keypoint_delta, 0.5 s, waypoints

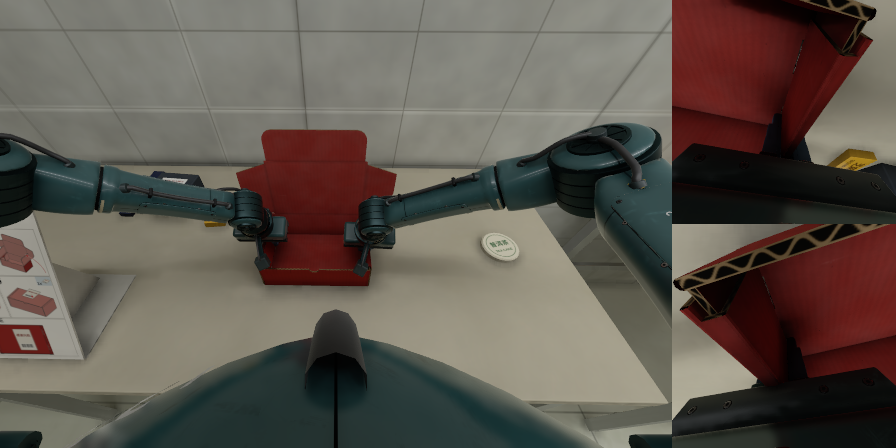R 74 549 421, 1 92 39, -100 -1 6, 10. L -165 537 431, 0 92 40, -100 0 1, 9. Base. Head 0 48. Camera 570, 0 74 67, 100 0 0

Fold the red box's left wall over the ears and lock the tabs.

R500520500498497505507498505 L499525505505500499496499500 B500500500
